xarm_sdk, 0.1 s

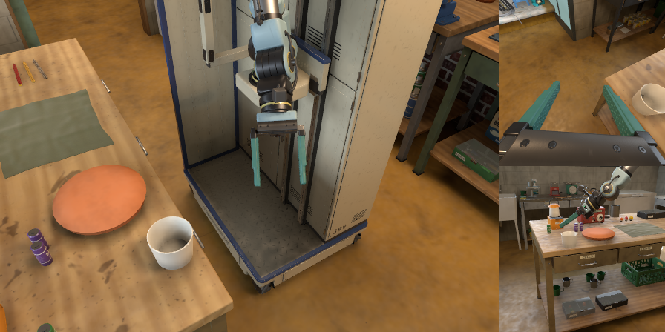R 611 -408 203, 70 -37 -61, -52 -85 -9, 80. Camera 1052 -742 775, -62 37 -70, 51 86 0
arm.set_servo_cartesian([611.5, -407.9, 202.7, -171.7, -52.3, -38.4])
arm.set_gripper_position(850)

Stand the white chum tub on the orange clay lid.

arm.set_servo_cartesian([588.9, -449.1, 195.6, -171.6, -49.2, -39.0])
arm.set_gripper_position(765)
